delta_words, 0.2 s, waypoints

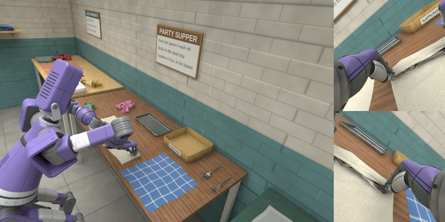R -167 910 1103, 23 96 18, 75 -30 59, 0, tips 14 38 126, 21 50 125, 4 48 126, -13 47 122. L -295 903 1263, 23 96 18, -76 29 -58, 0, tips 15 -37 126, 23 -48 125, 8 -48 126, -10 -43 56. Base. Camera 937, 3 46 89, 100 -7 0

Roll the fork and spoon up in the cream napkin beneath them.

R left 3 down 3 near 3 tipnear 2 tipleft 3 open 1t503527489i499486494m501492496 L left 4 down 5 near 3 tipnear 2 tipleft 3 open 1t502472489i497510495m497511494r500500500 B500500500
